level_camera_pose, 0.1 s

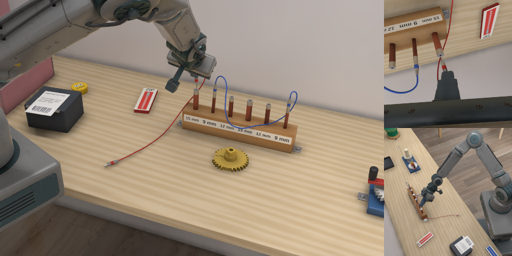R 21 580 1111, 11 70 70, -92 -20 34, 0. Base. Camera 756, 1 56 83, 100 -2 0
R505645528511570570408480534000 B500500500

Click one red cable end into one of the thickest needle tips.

R505646528511570570408480534000
